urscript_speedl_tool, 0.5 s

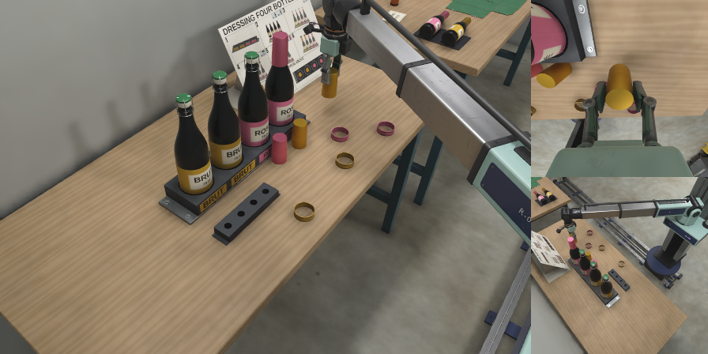R 195 757 1208, 0 100 0, 62 0 78, 44. Camera 911, 0 70 71, 100 0 0

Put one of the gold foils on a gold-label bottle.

speedl(in_tool([0.000, -0.191, -0.140, 0.00, 0.00, 0.00]), a=5)
rq_move(155)
